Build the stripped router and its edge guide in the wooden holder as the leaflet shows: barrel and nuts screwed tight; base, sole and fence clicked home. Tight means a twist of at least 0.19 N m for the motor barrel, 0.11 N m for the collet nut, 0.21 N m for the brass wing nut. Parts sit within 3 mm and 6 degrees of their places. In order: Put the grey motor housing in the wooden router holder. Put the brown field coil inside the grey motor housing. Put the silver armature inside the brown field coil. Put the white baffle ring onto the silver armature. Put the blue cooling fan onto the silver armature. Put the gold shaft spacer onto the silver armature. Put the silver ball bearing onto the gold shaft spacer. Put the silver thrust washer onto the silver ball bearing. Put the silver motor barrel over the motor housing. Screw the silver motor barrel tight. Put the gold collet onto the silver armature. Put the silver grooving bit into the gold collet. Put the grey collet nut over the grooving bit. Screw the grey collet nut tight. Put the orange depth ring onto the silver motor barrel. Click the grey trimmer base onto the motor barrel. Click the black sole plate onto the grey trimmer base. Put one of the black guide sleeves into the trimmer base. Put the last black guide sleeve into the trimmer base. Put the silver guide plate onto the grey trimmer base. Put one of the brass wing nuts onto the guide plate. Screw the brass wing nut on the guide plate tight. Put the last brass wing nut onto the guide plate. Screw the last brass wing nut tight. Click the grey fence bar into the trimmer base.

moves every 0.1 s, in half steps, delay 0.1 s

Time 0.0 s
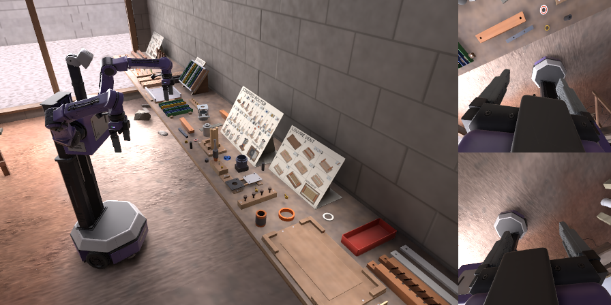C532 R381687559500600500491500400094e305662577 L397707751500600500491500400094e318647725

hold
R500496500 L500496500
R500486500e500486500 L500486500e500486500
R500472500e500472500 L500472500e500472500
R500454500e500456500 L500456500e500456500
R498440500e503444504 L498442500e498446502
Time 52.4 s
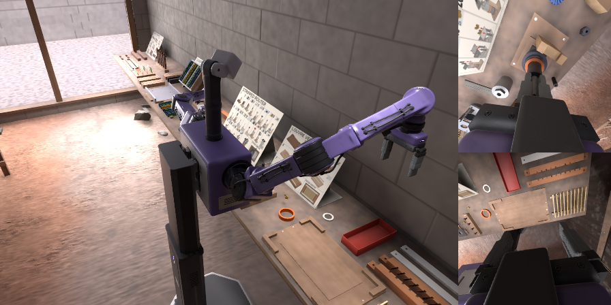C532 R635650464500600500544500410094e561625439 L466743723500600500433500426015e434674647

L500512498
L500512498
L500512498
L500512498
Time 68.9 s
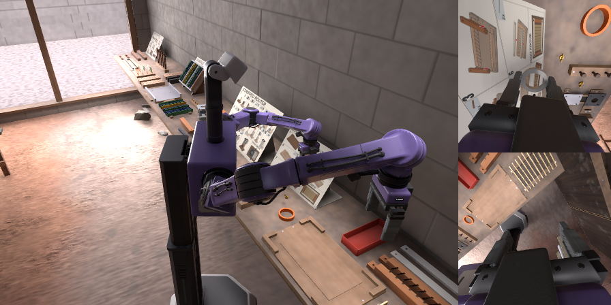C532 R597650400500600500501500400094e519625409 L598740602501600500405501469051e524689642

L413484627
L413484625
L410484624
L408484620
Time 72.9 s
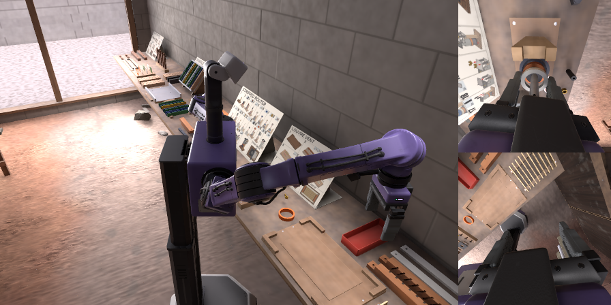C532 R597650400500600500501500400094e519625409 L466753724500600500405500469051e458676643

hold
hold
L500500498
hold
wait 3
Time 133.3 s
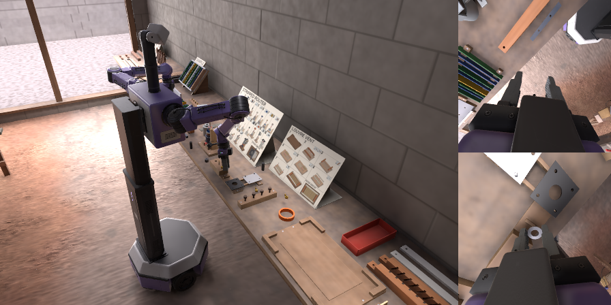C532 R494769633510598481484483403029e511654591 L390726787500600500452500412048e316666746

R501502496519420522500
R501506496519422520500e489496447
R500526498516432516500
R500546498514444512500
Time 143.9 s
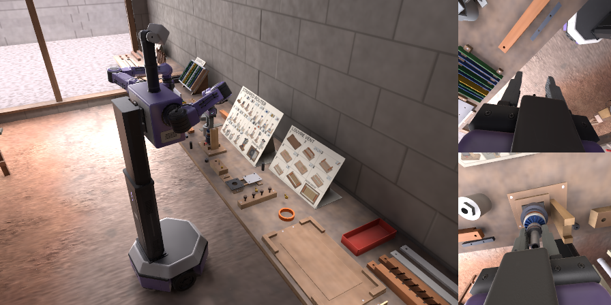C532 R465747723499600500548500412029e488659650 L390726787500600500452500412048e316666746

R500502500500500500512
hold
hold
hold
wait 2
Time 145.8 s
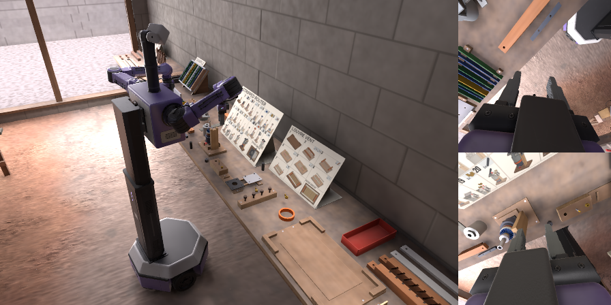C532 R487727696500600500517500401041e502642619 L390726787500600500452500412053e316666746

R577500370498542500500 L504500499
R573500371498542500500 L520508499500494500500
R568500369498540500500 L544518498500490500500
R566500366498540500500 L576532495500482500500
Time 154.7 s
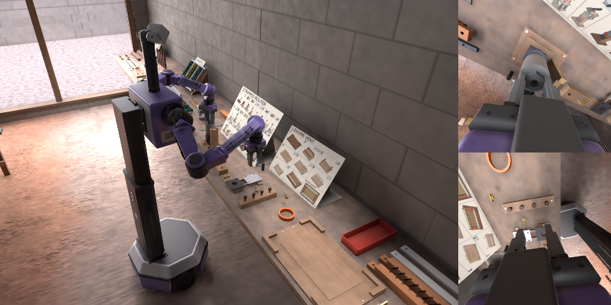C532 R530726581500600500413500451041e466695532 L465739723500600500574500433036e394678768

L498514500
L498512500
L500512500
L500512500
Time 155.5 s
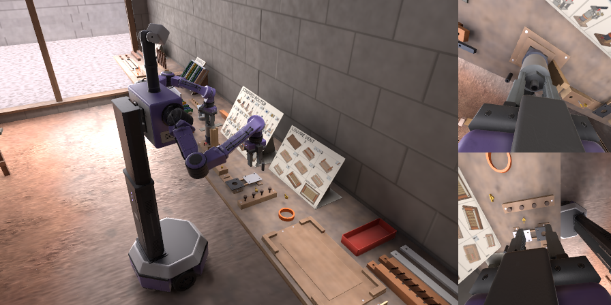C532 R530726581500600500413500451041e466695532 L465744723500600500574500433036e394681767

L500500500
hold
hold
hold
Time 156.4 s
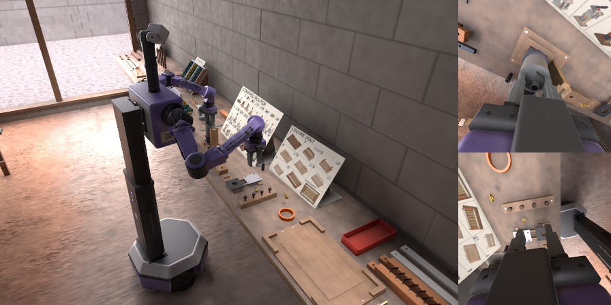C532 R530726581500600500413500451041e466695532 L465744723500600500572500431036e394681767

L500500500500634500500e496524499
L498500500500648500500e495530497
L498500500500656500500
L498500500500658500500e497532494
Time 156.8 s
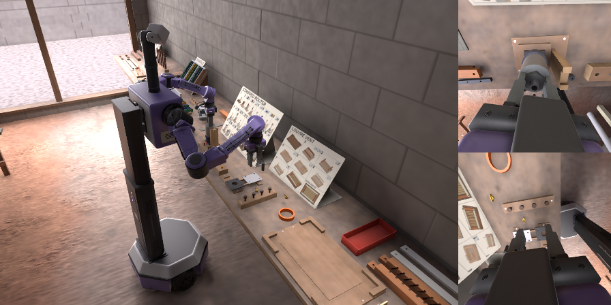C532 R530726581500600500413500451041e466695532 L465744723500600500525500403036e394684767

L498500500500658502500
L498500500500658502500e499532494
L498500500500660502500
L498500500502660502500e499532492
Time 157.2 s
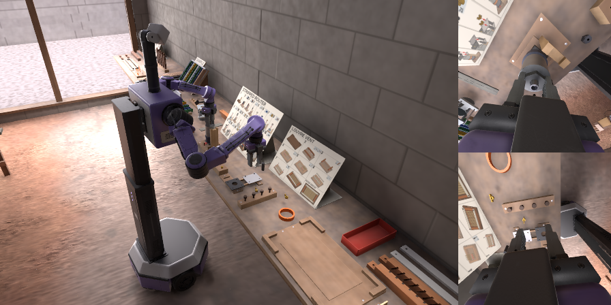C532 R530726581500600500413500451041e466695532 L465744723500600500435500424036e393688767

L498500500502660502500
L498500500502658502500e497532492
L500500500502658502500
L500500500502660502500e501534490
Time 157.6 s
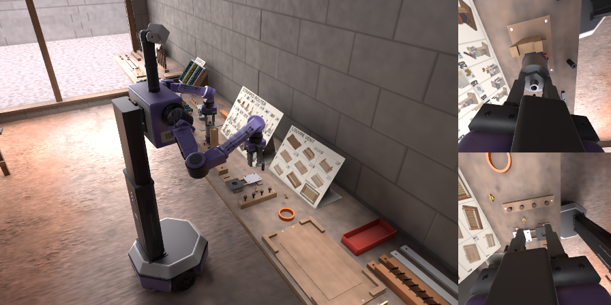C532 R530726581500600500413500451041e466695532 L465744723500600500400500501036e392693766

L500500500502660502500
L498500502502660502500e498534488
L498500502502660500500
L500500502502658500500e498536486
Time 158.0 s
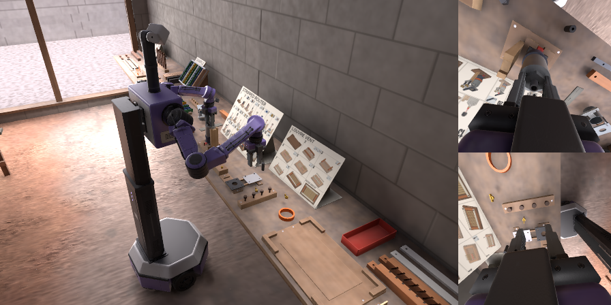C532 R530726581500600500413500451041e466695532 L465744723500600500428500570036e392698764

L500500500502658500500
L500500500502658502500e502536484
L500500500502656500500
L500500500502644500500e499536482
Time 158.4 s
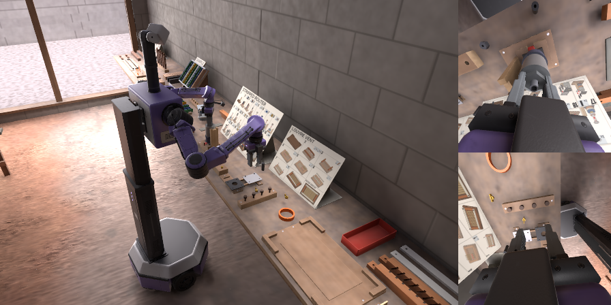C532 R530726581500600500413500451041e466695532 L465744723500600499517501599036e392703762

L500500500502624500500
L500500500502586500500
L500500500502548500500
hold
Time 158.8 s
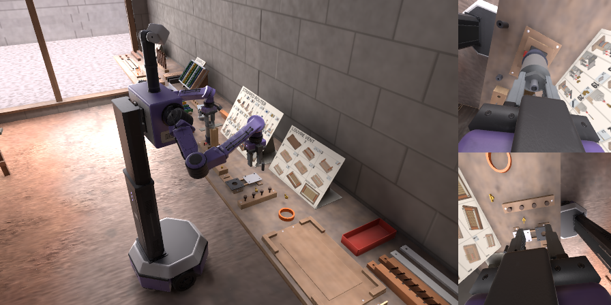C532 R530726581500600500413500451041e466695532 L465744723500600500577500564036e392708760

hold
hold
hold
L500500500502500500516
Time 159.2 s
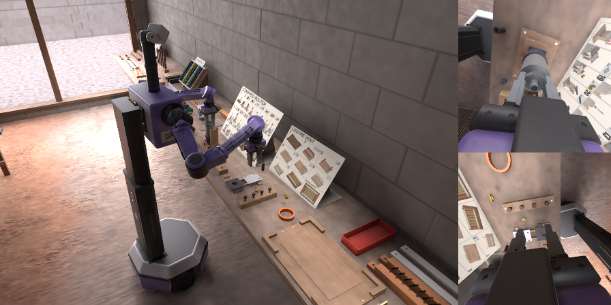C532 R530726581500600500413500451041e466695532 L465744723500600500582500557036e392708760

L500500500502494500500
L500500500502468500500e500496502
L500500500500432500500
L500500500500396498500e498478512
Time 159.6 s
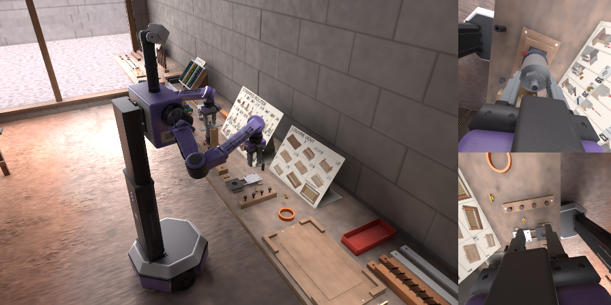C532 R530726581500600500413500451041e466695532 L465744723500600500580500561052e392708760

L500500500500370498500e500472514
L498500500500356498500
L498498500500348500500e500466516
L498498502500346500500e502468514
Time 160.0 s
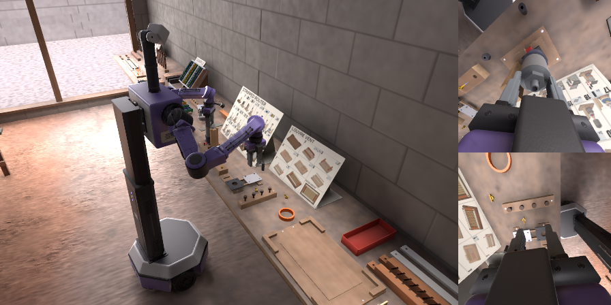C532 R530726581500600500413500451041e466695532 L465744723500600500519500598052e392704762

L500498500500346500500
L500500500500346498500e500470512
L500500500500346498500e501472510
L500500500500346498500
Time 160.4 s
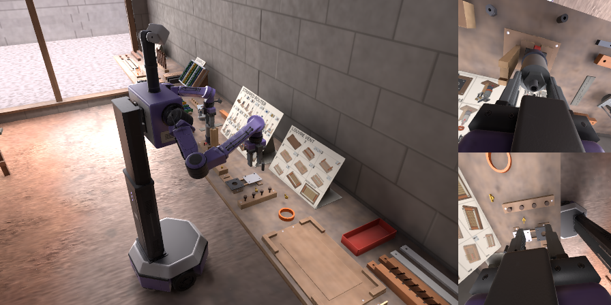C532 R530726581500600500413500451041e466695532 L465744723500600500439500580052e393699764

L500498500500346500500e503474508
L500498500500346500500
L500498500500346500500e503472508
L500500500500346498500
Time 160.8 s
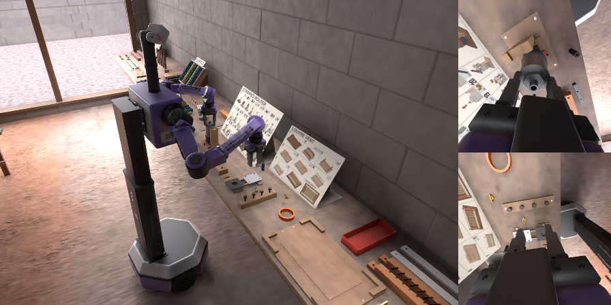C532 R530726581500600500413500451041e466695532 L465744723500600500400500508052e393694765

L500500500500346498500e503472506
L500500500500344498500
L500498500500344500500e501474506
L500498502500346500500
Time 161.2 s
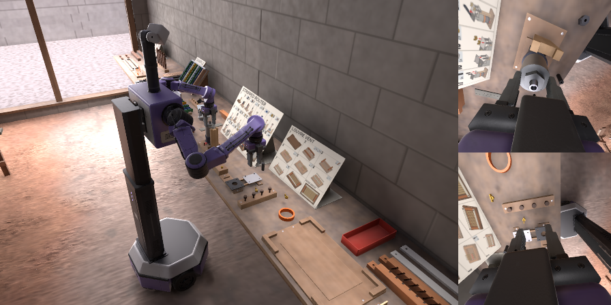C532 R530726581500600500413500451041e466695532 L465744723500600501428501431052e393689766

L500498500500346500500e505476503
L500500500500346498500
L500500500500346498500e501476504
L500500500500346498500
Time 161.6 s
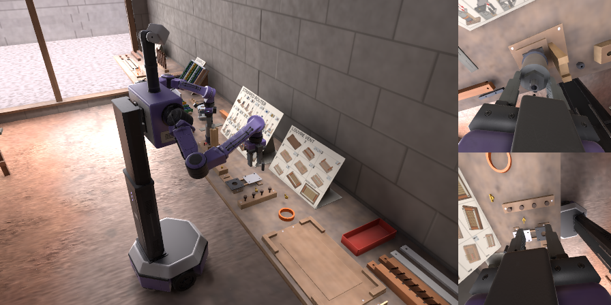C532 R530726581500600500413500451041e466695532 L465744723500600501504501400052e394685767

L498500500500348498500e502476502
L498500500500358498500
L500498500500378498500e500480502
L500498500500416500500
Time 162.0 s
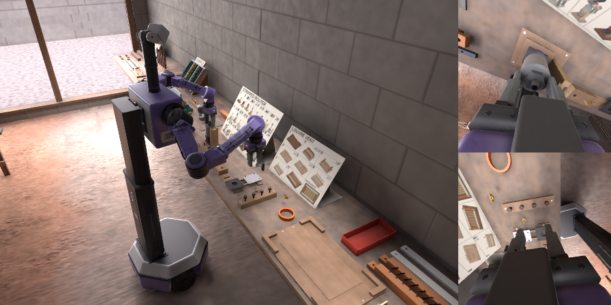C532 R530726581500600500413500451041e466695532 L465744723500600501569501427052e394681767

L500500500498454500500
L500500500
hold
L500500500500498500500
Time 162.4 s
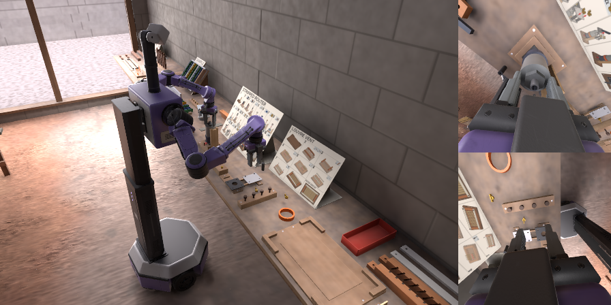C532 R530726581500600500413500451041e466695532 L465744723500600500590500457052e395679767

hold
hold
L500500500500500500460
L500500500500500500460
L498500500500502500460
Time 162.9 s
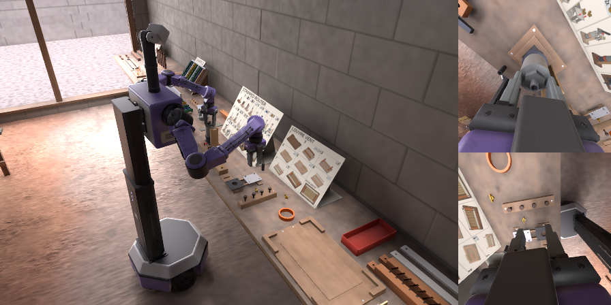C532 R530726581500600500413500451041e466695532 L465744723500600500591500458037e395679767

L498500500500506500490
L498500500500534500490
L500500500500568500490e496514501
L500500500500606500500
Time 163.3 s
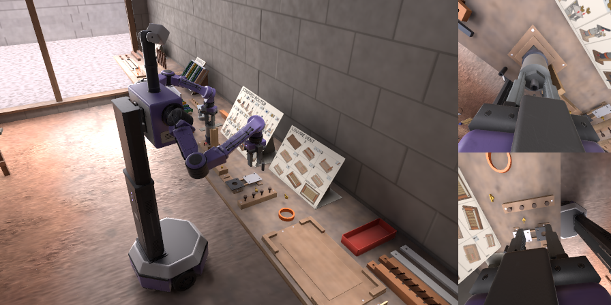C532 R530726581500600500413500451041e466695532 L465744723500600500586500450036e395679768

L500500500500630500500e496528499
L500500500500644502500
L500500500500650502500e497534496
L500500500500654502500
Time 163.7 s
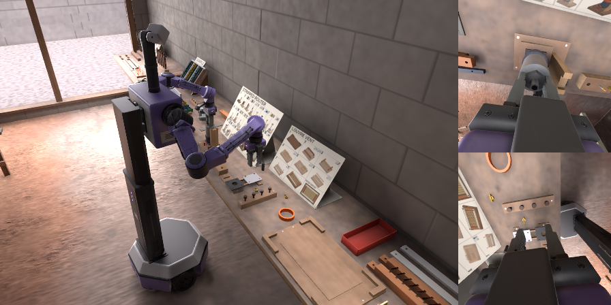C532 R530726581500600500413500451041e466695532 L465744723500600500544500410036e394682767

L498500500500654502500e495530497
L498500500500654502500e495528497
L498500500500654502500
L500500500502654502500e499530494
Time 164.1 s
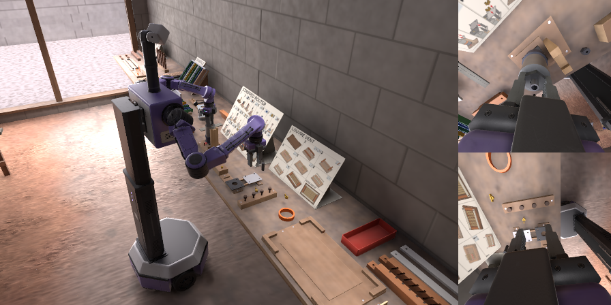C532 R530726581500600500413500451041e466695532 L465744723501600500454500411036e393687767

L500500500502654502500
L498500500502656502500e501532492
L498500500502656502500
L498500500502654502500e497532492
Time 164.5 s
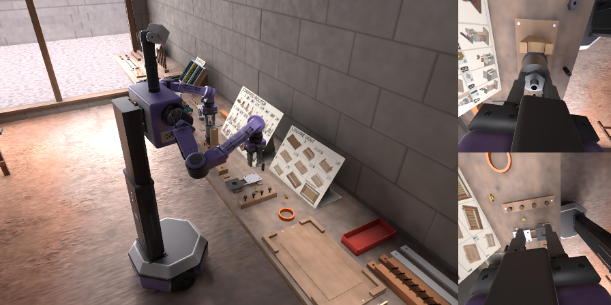C532 R530726581500600500413500451041e466695532 L465744723500600500403500476036e393691766

L498500500502654502500
L498500500502654502500e501532490
L498500500502654502500
L498500500502654502500e500532488
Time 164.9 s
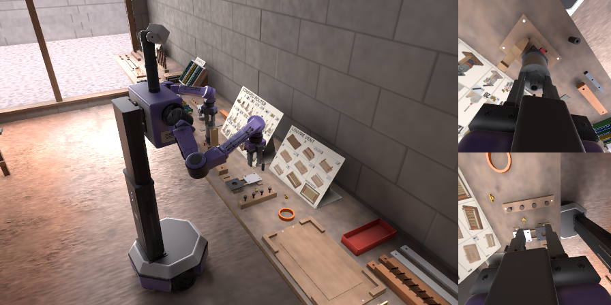C532 R530726581500600500413500451041e466695532 L465744723500600499412501547036e392696765

L498500500502654502500
L498500500502656500500e500534486
L498500500502656500500
L498500500502654500500e500534484
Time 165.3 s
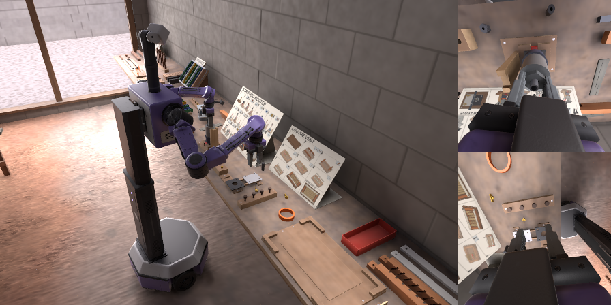C532 R530726581500600500413500451041e466695532 L465744723500600499487501599036e392701763

L500500500502652500500
L500500500502640500500e499534482
L500500500502622500500
L500500500502584500500
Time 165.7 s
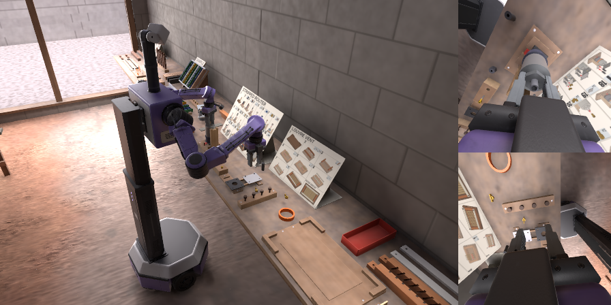C532 R530726581500600500413500451041e466695532 L465744723500600500563500578036e392706761

hold
L500500502500520500500
hold
hold
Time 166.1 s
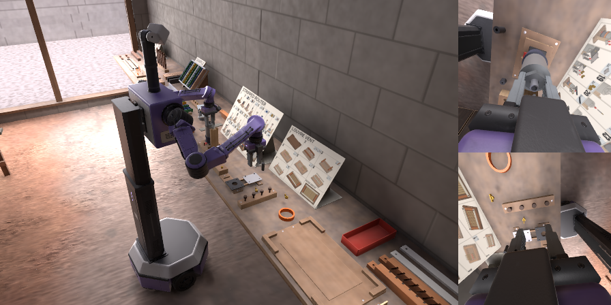C532 R530726581500600500413500451041e466695532 L465744723500600500582500557036e392708760

L498500500
L498500500502500500516
hold
L500500500500494500500
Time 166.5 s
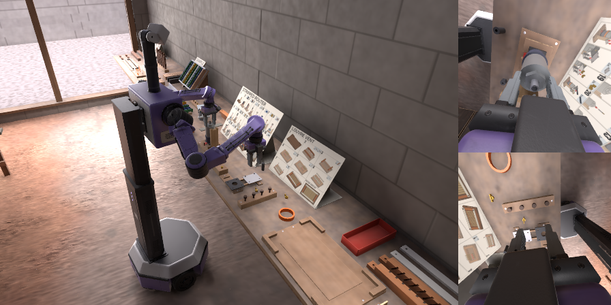C532 R530726581500600500413500451041e466695532 L465744723500600500582500557052e392708760

L500500500500466498500e498498502
L500500500500432498500
L500500500500394498500e499480510
L500498500500370500500
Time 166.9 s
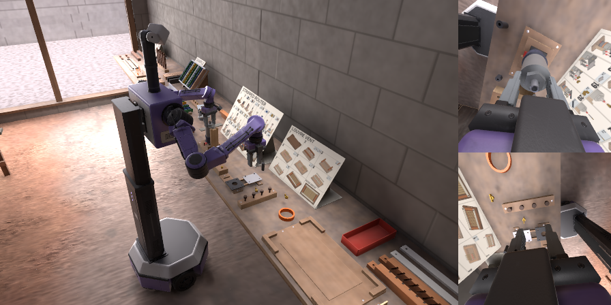C532 R530726581500600500413500451041e466695532 L465744723500600500569500573052e392707760

L500498500500356500500e502470514
L500498500500350500500
L500500500500346498500e502472512
L500500500500346498500
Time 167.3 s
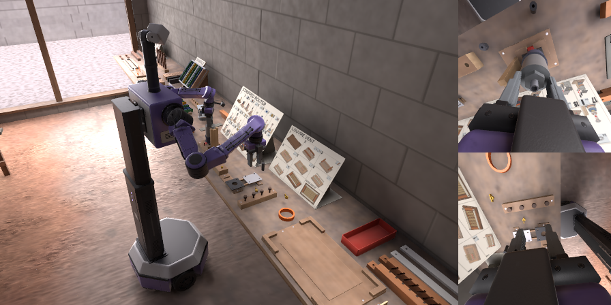C532 R530726581500600500413500451041e466695532 L465744723500600500509500600052e392703762

L498500500500346498500e498472512
L498500500500346498500
L500500500500346498500e501472510
L500500500500346500500e505472507
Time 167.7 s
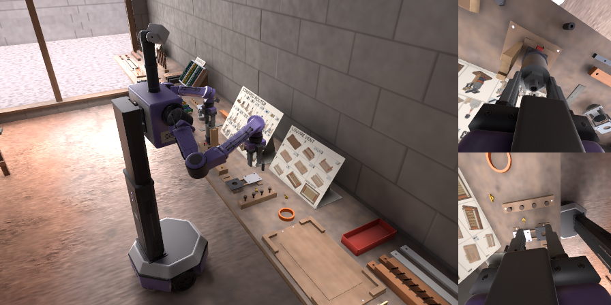C532 R530726581500600500413500451041e466695532 L465744723500600500424500565052e392698764

L500500500500346500500
L500498500500344500500e503472508
L500498500500344498500
L500498500500346498500e501476506
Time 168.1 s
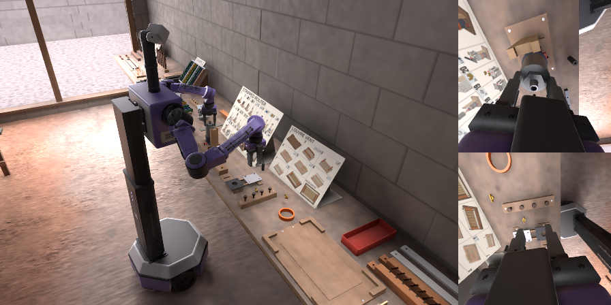C532 R530726581500600500413500451041e466695532 L465744723500600501401500487052e393693766

L500500500500346498500
L500500500498346498500e503476504
L500500502500346498500
L498500500498346500500e503476504
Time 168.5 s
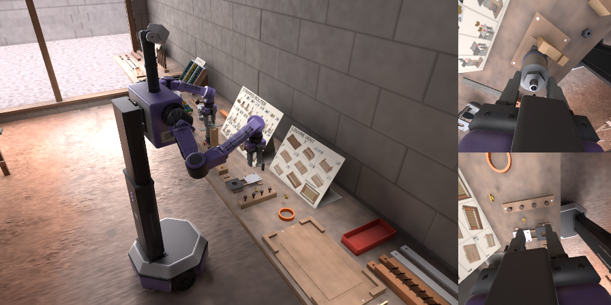C532 R530726581500600500413500451041e466695532 L465744723500600501444501417052e393688767

L500500500500346500500
L500500500500346500500e503476504
L500498500500346498500
L500500500500348498500e502478502
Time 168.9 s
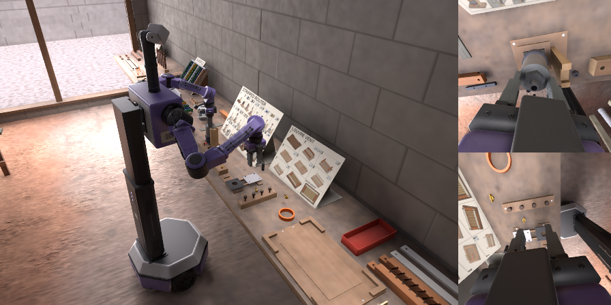C532 R530726581500600500413500451041e466695532 L465744723500600501524501403052e394684767

L500498500500358498500
L500500500500376498500
L500500500500416500500e500486502
L500500500500454500500
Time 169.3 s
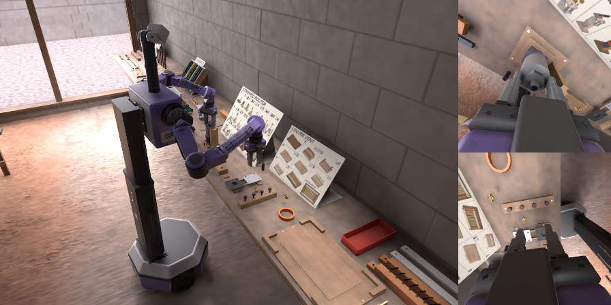C532 R530726581500600500413500451041e466695532 L465744723500600501584500446052e395680767

hold
hold
hold
hold
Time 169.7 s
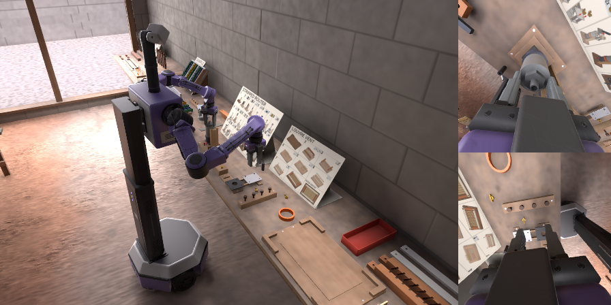C532 R530726581500600500413500451041e466695532 L465744723500600501590500457052e395679767

L498500500500500500460
L498500500500500500460
L500500500500500500465
L500500500500506500500
